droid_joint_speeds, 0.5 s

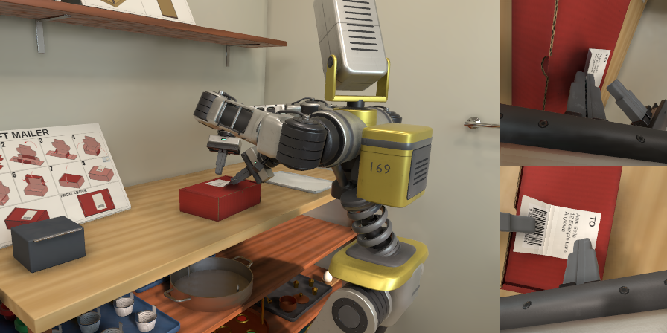R joints 94 20 -100 58 128 -78 -85, 538 -51 972, -19 48 -86, 89 45 6, 0. L joints 100 -5 -111 103 -128 97 32, 451 -39 957, 76 21 -61, 61 6 79, 0. Torso joints 401. Base. Camera -361 889 1274, 62 -76 -21, -77 -63 3

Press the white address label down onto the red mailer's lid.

[-0.07, -0.12, -0.07, -0.06, 0.01, 0.12, 0.00, 1.00, 0.00, 0.00, 0.00, 0.00, 0.00, -0.01, 0.00, 1.00, -0.002, 0.000, 0.000, 0.000]
